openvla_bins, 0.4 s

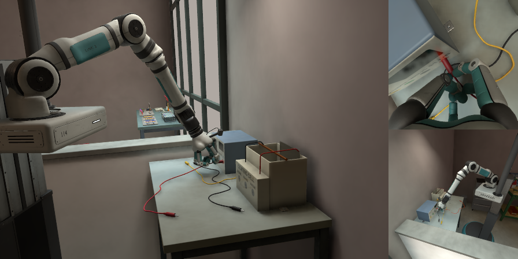R 91 145 1329, 52 83 19, -83 54 -11, 38, tips 0 28 100, 9 -1 134, 16 22 108, -16 22 108, -9 -1 134. Base. Camera 464, -5 -98 -20

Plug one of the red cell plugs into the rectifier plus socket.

129 127 128 128 128 128 61 128 126 139 136 124 121 128 128 128 128 128 128 120 125 121 128 128 128
